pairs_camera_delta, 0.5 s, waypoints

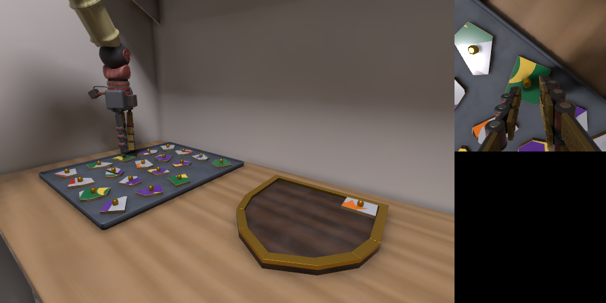R -336 -20 773, -1 96 29, -2 -29 96, 24. Base. Camera 265, 1 -96 -29

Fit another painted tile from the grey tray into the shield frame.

position x=+2 y=+0 z=+0 | base forward=+0 left=+0 turn_left=+0.0
